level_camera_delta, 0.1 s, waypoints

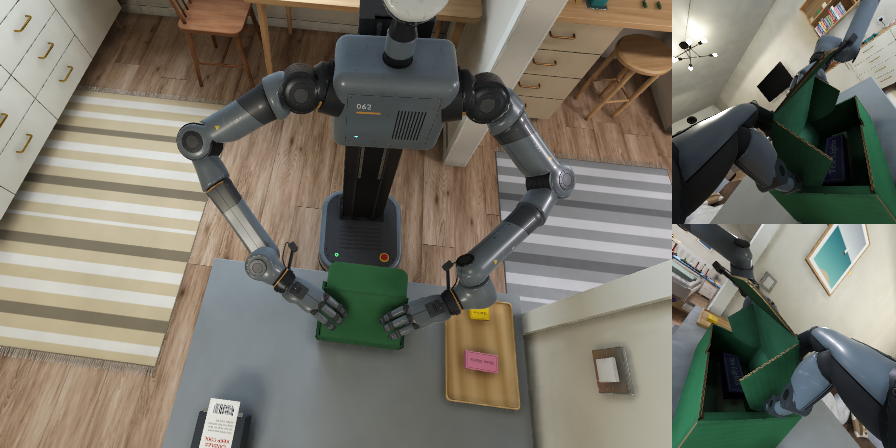R -6 949 176, 48 82 -31, 66 -57 -49, 64, tips 17 8 124, 28 90 125, 6 87 125, -16 85 121. L 171 948 151, -51 84 -19, 78 54 32, 64, tips 17 -7 124, 27 -88 125, 6 -88 125, -16 -87 121. Base. Camera 1073, 1 91 41, 100 -1 0

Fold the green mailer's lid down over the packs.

R499507500492499501484t501510499i499493500m500497499r500499500 L499504500493503495496t500497500i500502500m500501501r500505500 B500500500
